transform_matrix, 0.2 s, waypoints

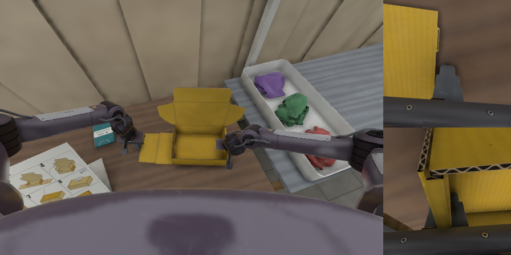R 442 -162 804, 40 -1 -92, 2 100 0, 9. L 439 276 792, 0 0 -100, 3 100 0, 0. Base. Head 0 60. Camera 117 2 1538, 50 0 -87, 0 -100 0
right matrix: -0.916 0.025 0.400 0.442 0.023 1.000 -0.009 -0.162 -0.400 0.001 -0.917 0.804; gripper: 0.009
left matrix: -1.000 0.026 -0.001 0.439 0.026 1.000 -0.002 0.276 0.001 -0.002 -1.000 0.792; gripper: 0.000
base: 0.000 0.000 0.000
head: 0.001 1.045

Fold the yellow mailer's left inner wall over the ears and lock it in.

right matrix: -0.906 0.017 0.423 0.440 0.015 1.000 -0.008 -0.163 -0.423 -0.001 -0.906 0.786; gripper: 0.007
left matrix: -1.000 0.027 -0.002 0.440 0.027 1.000 -0.004 0.267 0.002 -0.004 -1.000 0.788
